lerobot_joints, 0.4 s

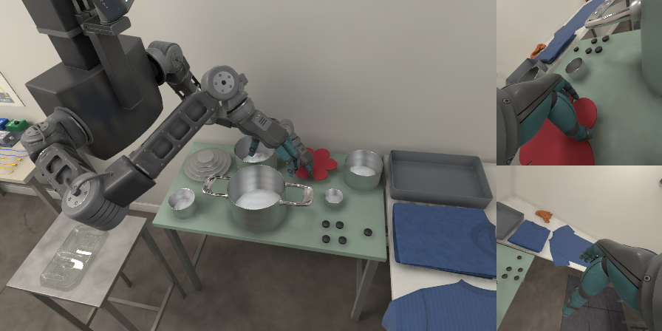R joints 93 22 -68 90 -122 96 -120, 602 -41 617, 0 0 -100, 100 0 0, 96, tips 15 -12 123, 21 106 124, 4 106 125, -13 107 122. L joints 1 19 14 72 45 -50 -46, 490 438 54, 1 0 -100, -97 26 -1, 49, tips 15 -3 124, 15 -90 125, 6 -44 74, -10 -40 66. Torso joints 556. Base. Camera 873 -535 1171, -40 58 -71, 87 48 -11
{"right_j1.pos": 92.6, "right_j2.pos": 22.5, "right_j3.pos": -68.3, "right_j4.pos": 89.9, "right_j5.pos": -121.6, "right_j6.pos": 95.9, "right_j7.pos": -120.4, "right_grip.pos": 100, "right_thumb_x.pos": 15.0, "right_thumb_y.pos": -12.0, "right_thumb_z.pos": 123.1, "right_index_x.pos": 21.1, "right_index_y.pos": 105.6, "right_index_z.pos": 124.2, "right_middle_x.pos": 4.0, "right_middle_y.pos": 106.3, "right_middle_z.pos": 125.3, "right_ring_x.pos": -12.5, "right_ring_y.pos": 106.7, "right_ring_z.pos": 121.6, "left_j1.pos": 0.9, "left_j2.pos": 18.9, "left_j3.pos": 14.2, "left_j4.pos": 72.4, "left_j5.pos": 44.9, "left_j6.pos": -49.5, "left_j7.pos": -46.0, "left_grip.pos": 51, "left_thumb_x.pos": 15.2, "left_thumb_y.pos": -3.0, "left_thumb_z.pos": 124.3, "left_index_x.pos": 15.0, "left_index_y.pos": -90.0, "left_index_z.pos": 125.4, "left_middle_x.pos": 5.9, "left_middle_y.pos": -43.7, "left_middle_z.pos": 74.4, "left_ring_x.pos": -9.7, "left_ring_y.pos": -40.1, "left_ring_z.pos": 66.5, "t1.pos": 556.5, "forward.pos": 0.0, "left.pos": 0.0, "turn_left.pos": 0.0}

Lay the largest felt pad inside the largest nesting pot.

{"right_j1.pos": 92.6, "right_j2.pos": 22.5, "right_j3.pos": -68.3, "right_j4.pos": 89.9, "right_j5.pos": -121.6, "right_j6.pos": 95.9, "right_j7.pos": -120.4, "right_grip.pos": 100, "right_thumb_x.pos": 14.9, "right_thumb_y.pos": -12.0, "right_thumb_z.pos": 123.1, "right_index_x.pos": 21.1, "right_index_y.pos": 105.6, "right_index_z.pos": 124.3, "right_middle_x.pos": 3.9, "right_middle_y.pos": 106.3, "right_middle_z.pos": 125.3, "right_ring_x.pos": -12.6, "right_ring_y.pos": 106.7, "right_ring_z.pos": 121.6, "left_j1.pos": 1.2, "left_j2.pos": 18.8, "left_j3.pos": 14.1, "left_j4.pos": 71.6, "left_j5.pos": 45.1, "left_j6.pos": -49.1, "left_j7.pos": -46.5, "left_grip.pos": 35, "left_thumb_x.pos": 15.2, "left_thumb_y.pos": -13.1, "left_thumb_z.pos": 124.3, "left_index_x.pos": 15.0, "left_index_y.pos": -79.6, "left_index_z.pos": 125.4, "left_middle_x.pos": 5.9, "left_middle_y.pos": -43.7, "left_middle_z.pos": 74.3, "left_ring_x.pos": -9.7, "left_ring_y.pos": -40.1, "left_ring_z.pos": 66.4, "t1.pos": 556.5, "forward.pos": 0.0, "left.pos": 0.0, "turn_left.pos": 0.0}
